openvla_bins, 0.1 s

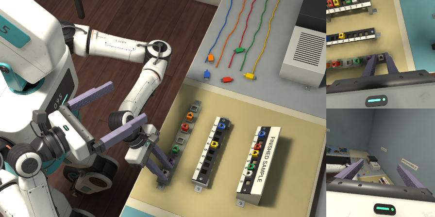R -91 -13 1043, 79 -48 39, 61 56 -56, 128. L 6 200 1412, 48 63 61, -37 78 -51, 33. Camera 1329, -2 -56 -83

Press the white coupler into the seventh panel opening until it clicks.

128 128 128 128 128 128 255 128 128 128 128 128 128 0
